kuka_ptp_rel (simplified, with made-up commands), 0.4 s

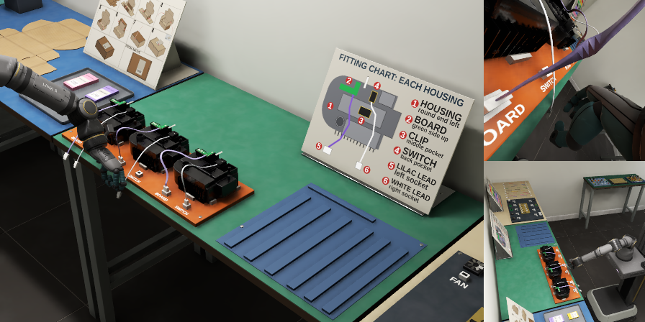R joints -32 63 -38 86 -9 51 99, 502 -87 -1, -15 -8 -98, 4 -100 8, 11, tips 14 23 90, 14 56 92, 5 36 62. Torso joints 550. Base. Camera -292 -1432 1079, 57 61 -55, 73 -69 -1

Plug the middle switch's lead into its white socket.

PTP_REL {A1 3.34, A2 4.06, A3 1.52, A4 -6.07, A5 2.32, A6 2.70, A7 1.02}
GRIP(10.8)
